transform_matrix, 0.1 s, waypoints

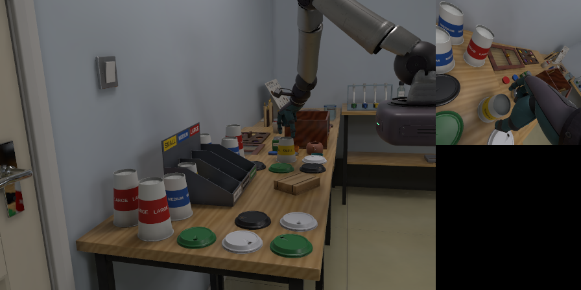R 461 -354 113, -1 0 -100, 65 -76 0, 53, tips 15 0 125, 15 93 126, 6 43 74, -10 40 66, -21 39 59. Base. Camera 229 1168 427, 31 -92 -22, -95 -31 -5
matrix: 0.763 0.647 -0.006 0.461 0.647 -0.763 0.000 -0.354 -0.004 -0.004 -1.000 0.113; gripper: 0.053; thumb: 0.015 0.000 0.125; index: 0.015 0.093 0.126; middle: 0.006 0.043 0.074; ring: -0.010 0.040 0.066; little: -0.021 0.039 0.059
base: 0.000 0.000 0.000

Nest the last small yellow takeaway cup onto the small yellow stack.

matrix: 0.763 0.646 -0.003 0.462 0.646 -0.763 -0.004 -0.352 -0.005 0.001 -1.000 0.095; gripper: 0.037; thumb: 0.015 0.012 0.125; index: 0.015 0.082 0.126; ring: -0.010 0.040 0.065; little: -0.022 0.039 0.059
